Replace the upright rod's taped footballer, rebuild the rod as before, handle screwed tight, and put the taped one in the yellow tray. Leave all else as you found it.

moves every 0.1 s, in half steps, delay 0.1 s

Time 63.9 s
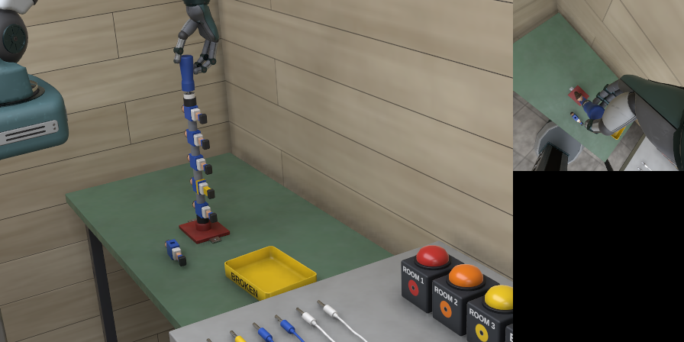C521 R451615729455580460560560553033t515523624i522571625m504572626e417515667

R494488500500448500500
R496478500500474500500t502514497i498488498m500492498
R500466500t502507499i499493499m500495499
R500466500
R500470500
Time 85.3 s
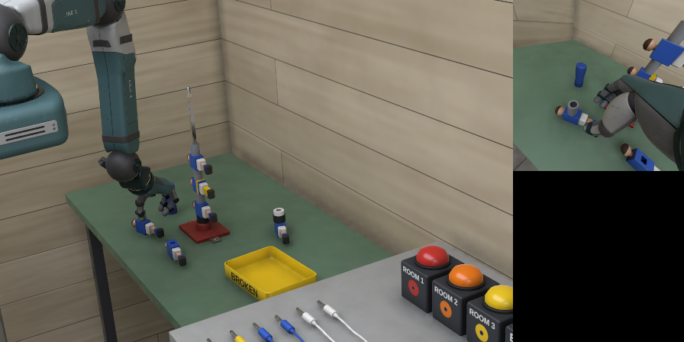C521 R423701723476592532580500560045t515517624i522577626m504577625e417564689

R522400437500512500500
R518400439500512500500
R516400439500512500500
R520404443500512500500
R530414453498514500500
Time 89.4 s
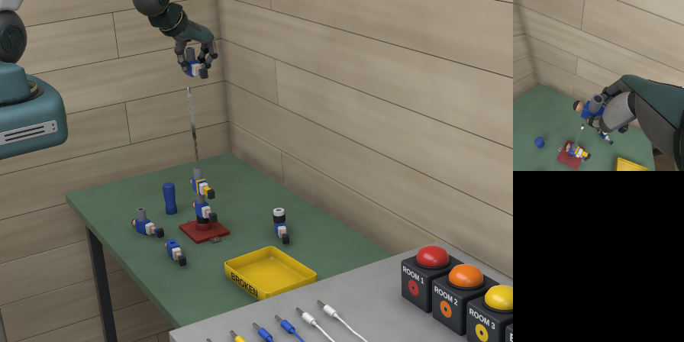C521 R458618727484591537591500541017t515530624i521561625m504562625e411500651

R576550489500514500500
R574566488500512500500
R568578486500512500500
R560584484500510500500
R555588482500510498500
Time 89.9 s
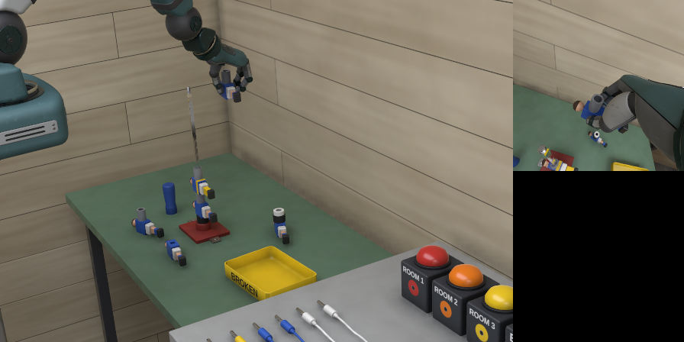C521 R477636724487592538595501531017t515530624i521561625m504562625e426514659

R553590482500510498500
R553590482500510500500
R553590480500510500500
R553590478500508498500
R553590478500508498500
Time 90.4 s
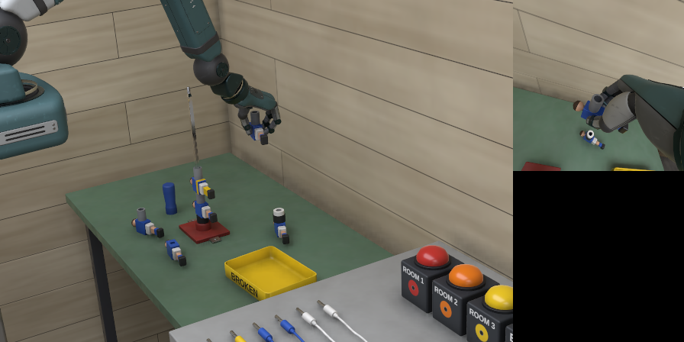C521 R491661720490592539597501523017t515530624i521561625m504562625e439535663

R553588476500510498500
R553588476502510498500
R553588474502510498500
R553590472500510500500
R553588470500510500500
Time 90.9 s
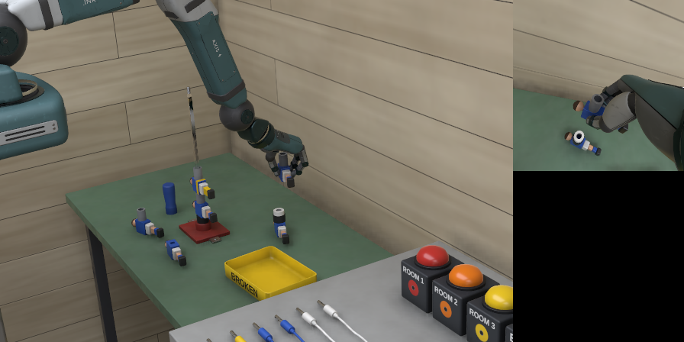C521 R506686714494591540599501514017t515530624i521561625m504562625e449560662

R551588470500508498500
R547588472500508498500
R541586475500508500500
R527576481
R514564490500502498500
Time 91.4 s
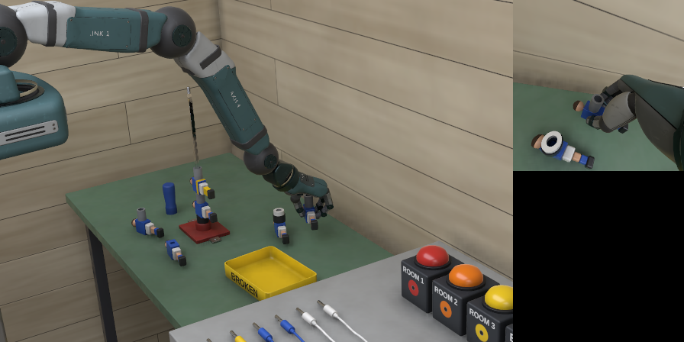C521 R517710708496592540600501507017t515530624i521561625m504562625e451588656

R506544494
R502526496
R502512498
hold
hold
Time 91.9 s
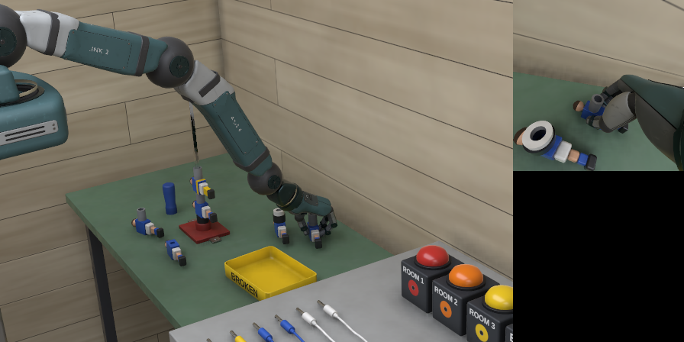C521 R517717707497592540600500507017t515530624i521561625m504562625e449597655

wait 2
Rt500512497i499492498m500497499
Rt500504499i500497499m500499499
R500500500t500499500i500501500m500501500
Rt500497500i500503500m500503500
Rt501495500i500505500m500505500
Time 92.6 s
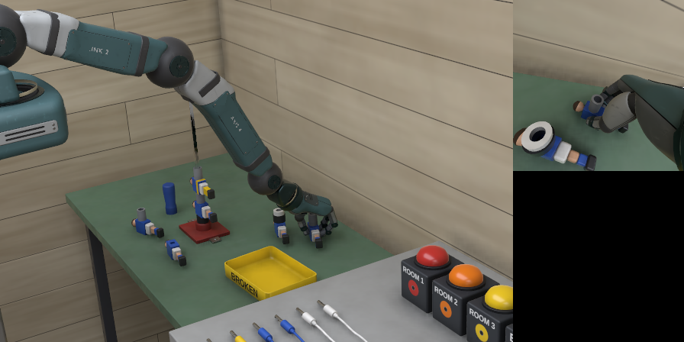C521 R518717707497592540600500507021t515528624i521563626m504564625e449597654

Rt500487500i500515500m500513500
Rt500490500i500512500m500511500
Rt500494500
hold
hold
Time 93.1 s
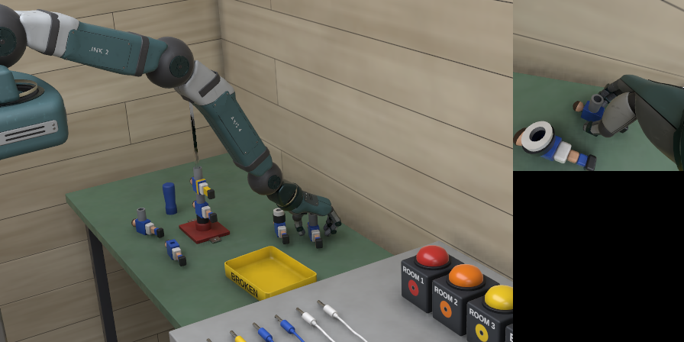C521 R518717707497592540600500507044t515517624i521576626m504576625e449597654

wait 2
R500496496
R501484484500504500500
R501470472
R493454460500506500500
R481438459
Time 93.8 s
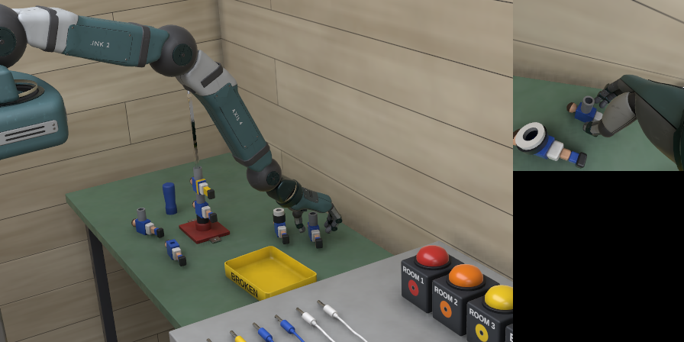C521 R517710701499591541600500504044t515517624i521576626m504576625e452586654

R453434480500498502500
R426438508500492502500
R407440525500488500500
R397440529500484500500
R395442528498484502500
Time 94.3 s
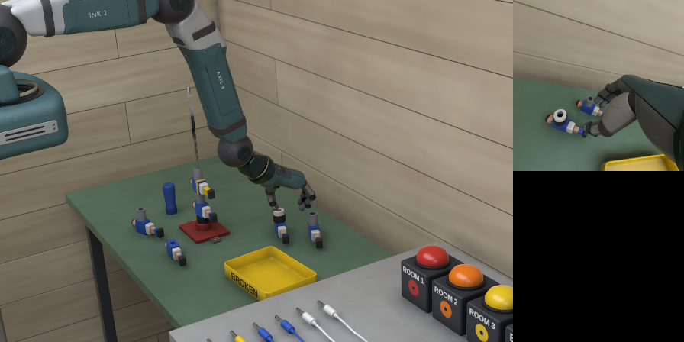C521 R500694701497591541600499510044t515517624i521576626m504576625e452566658

R395442524498484502500
R395444522500484502500
R395448524500482502500
R397456529500480500500
R405470537500480502500
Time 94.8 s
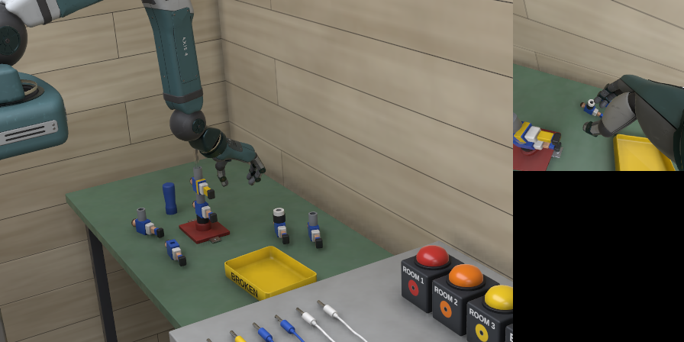C521 R470678707490592539596499527044t515517624i521576626m504576625e440544668

R424492551500482502500
R442508564500482502500
R454518568500484500500
R462518565500484500500
R470516553500488500500
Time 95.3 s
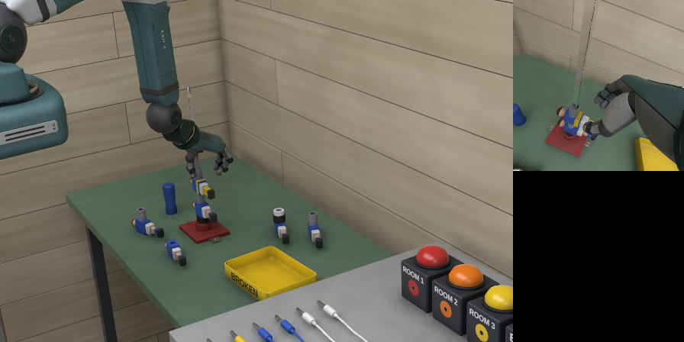C521 R455680723483592536591500542044t515517624i521576626m504576625e430546677

R479512537500492500500
R489504520
hold
R498500500
hold
Rt500507500i500494500m500494500
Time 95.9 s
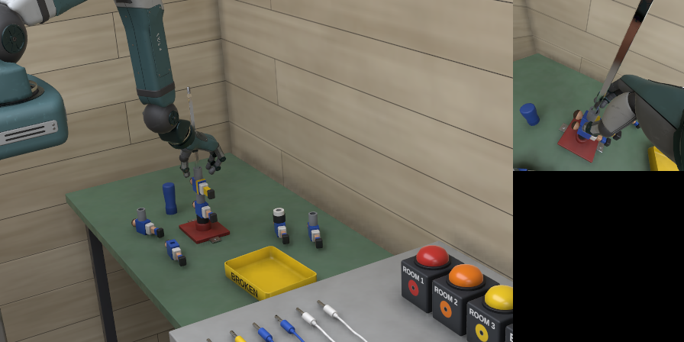C521 R452681728482592536589500545044t515517624i521576626m504576625e428548679

R500500502500500500500t500513500i500488500m500488500
R498502504t500513500i500488500m500488500
Rt500512500i500487500m500488500
Rt500502499i500497499m500499499
Rt500505498i500496498m500499499
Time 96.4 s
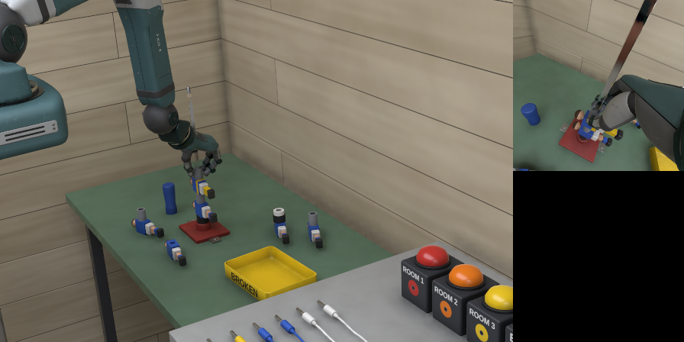C521 R451682728482592536589500546016t515531625i521562626m504562625e428548680

R500496500t501509497i499495498m500499499
R500484500t501511497i499494498
R502464500t501511497i499494498m500497499
R502440500i500493498
R500418500
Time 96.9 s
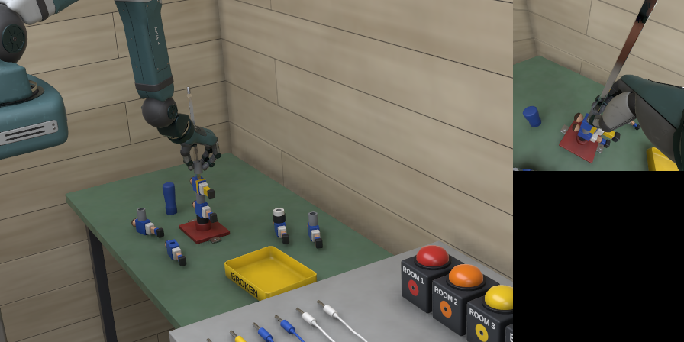C521 R451674728482592536589500546014t516532624i521560624m504561624e426541678

R500406500t500511497
R500402500m500498500
R500402500
R502402500
R502402500
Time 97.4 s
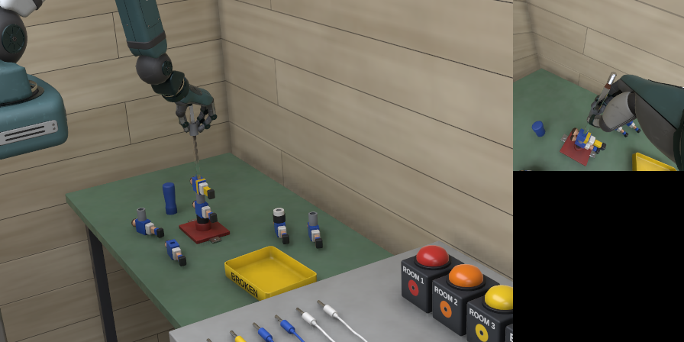C521 R451648728482591536589500546014t515532624i521560625m504561625e420519669

R500400500
R500400500
R500404500
R500414498t501512497i499493498m500497499
R496432494
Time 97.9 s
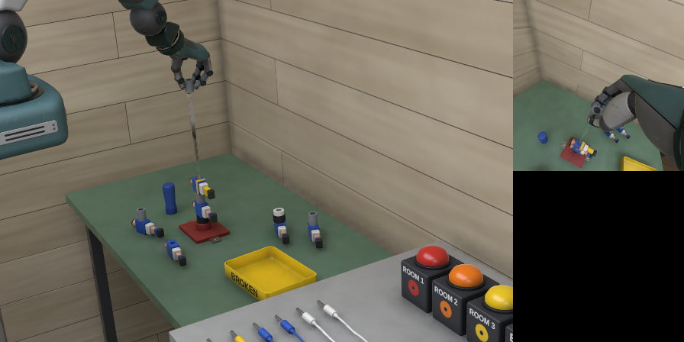C521 R451623728482591536589500545013t515533624i521560625m504561625e410501655

R489464482
R483496469
R474526453500502500500
R468550441
R466568439500502500500
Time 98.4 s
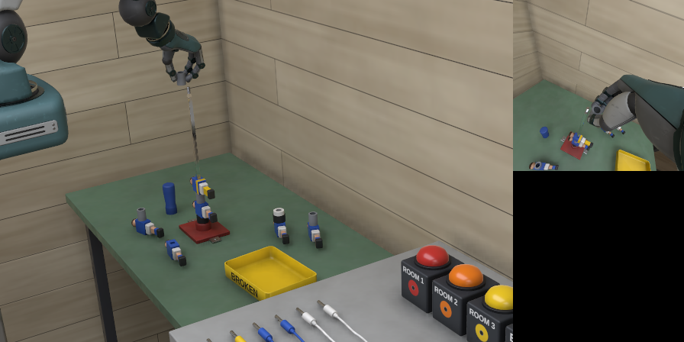C521 R446624718482591536590500545013t515533624i521561625m504561625e408498651

R470580445
R476590455500502500500
R481598465
R485600474
R487602480
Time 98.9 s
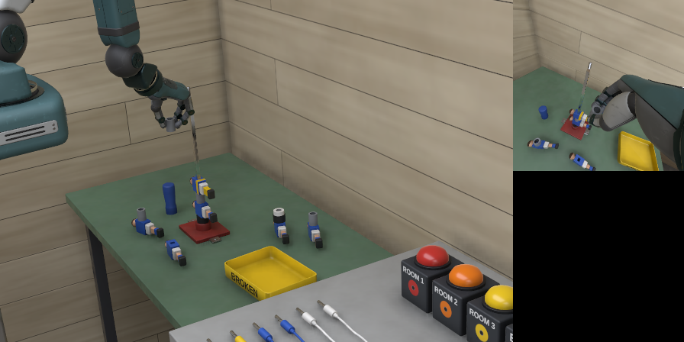C521 R439649706483591537590500544013t515533624i521561625m504561625e419514665

R489602482
R491602482
R491600482
R491600482500502500500
R491602482
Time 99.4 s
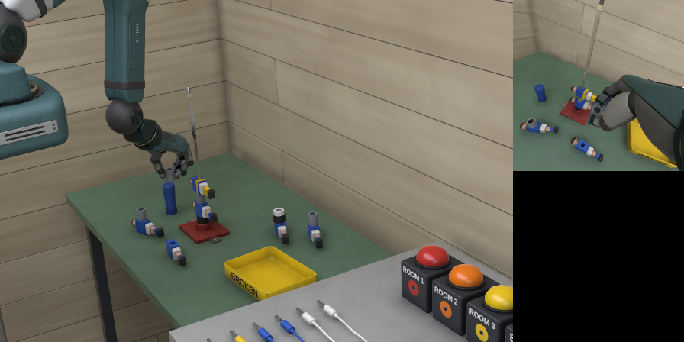C521 R436677702483591537590500543013t515533624i521561625m504561625e428543677

R491602484
R494596486
R496586490
R498566494
R500544496
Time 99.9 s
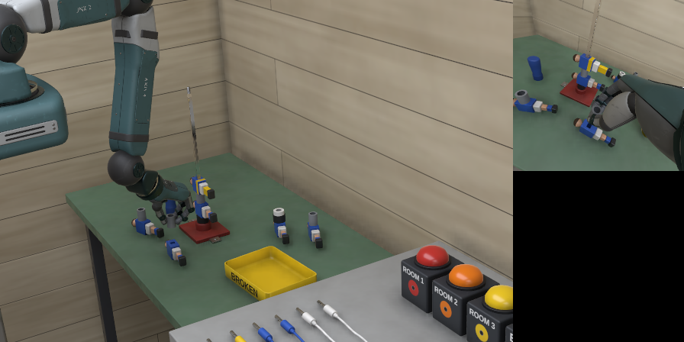C521 R435702699483591537590500543013t515533624i521561625m504561625e431569680

R500520498
hold
R500500500
hold
R500502500
R498508498
R498516498
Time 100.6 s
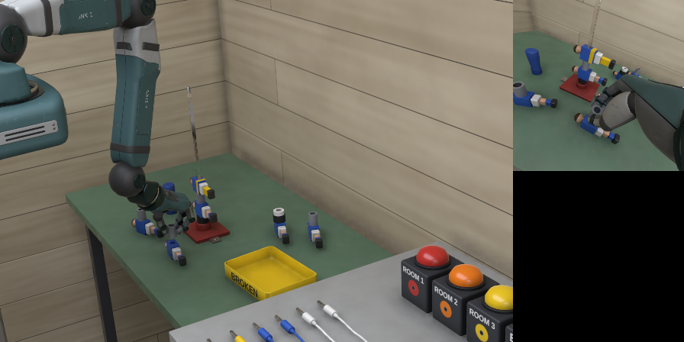C521 R435705699483591537590500543013t515533624i521561625m504561625e431573680

R498518500500500500500
R498516500i500492497m501495498
hold
hold
hold
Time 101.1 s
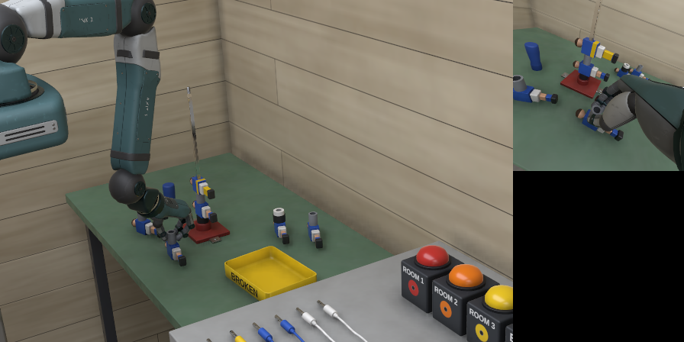C521 R434708699483591537590500543013t515533624i521560625m504561625e431576680

Rt501508498i500494499m500497499
Rt500503499i500498499m500499499
R500502500t500499500i500501500m500501500
Rt500497500i500503500m500503500
Rt500495500i500505500m500505500
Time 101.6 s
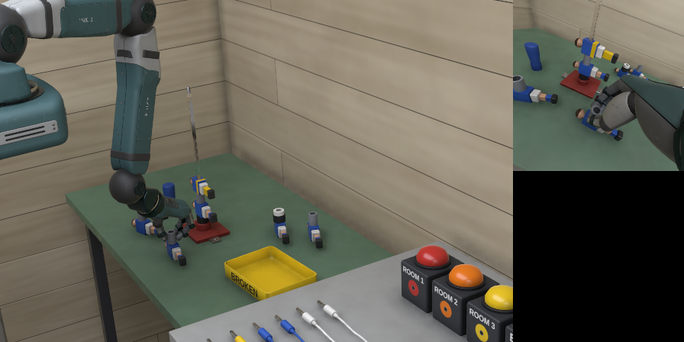C521 R434709699483591537590500543016t515531624i521561625m504562625e431576680

Rt500485500i500516500m500515500
Rt500487500i500513500m500512500
Rt500492500
hold
hold
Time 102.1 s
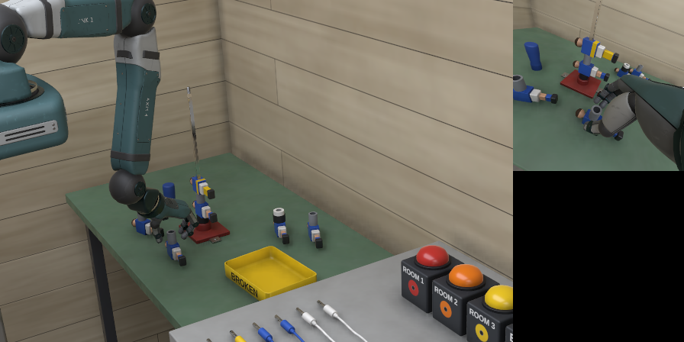C521 R434709699483591537590500543043t515518624i522576625m504576625e431576680

hold
R500498498
R502494498
R504480492500502500500
R508462486500504500500
R517440481500508500500
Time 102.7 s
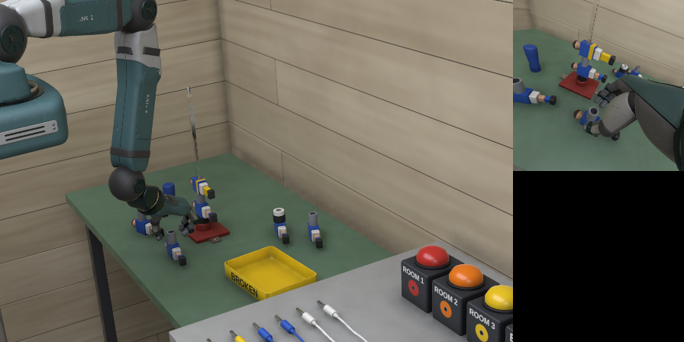C521 R435704697483591537591500542043t515518624i522576625m504576625e432572680

R531422483500510500500
R556422498500512500500
R577432519500512500500
R585450541500510500500
R582468557
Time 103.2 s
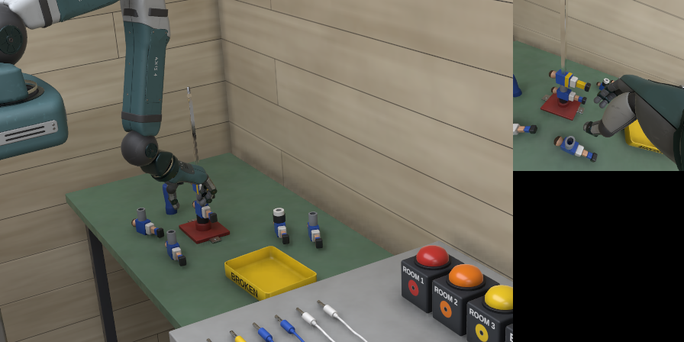C521 R451686700487591539595500532043t515518624i522576625m504576625e437551673

R554490572498498500500
R521510581500490500500
R491520582500486500500
R470522575500484500500
R470518559500486500500
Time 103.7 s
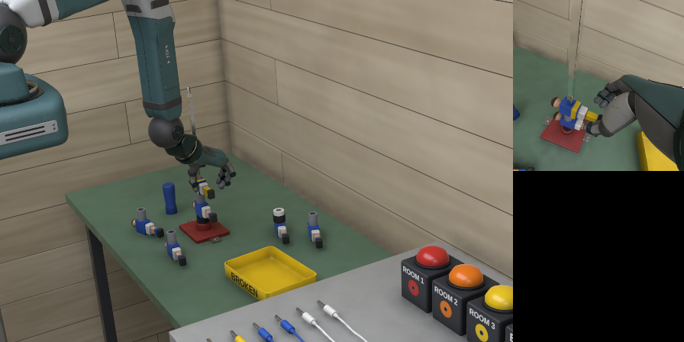C521 R455688721483592537592500540043t515518624i522576625m504576625e432553678

R477514543500490500500
R487506522
R494502506
hold
hold
R500500502t500513500i500489500m500489500
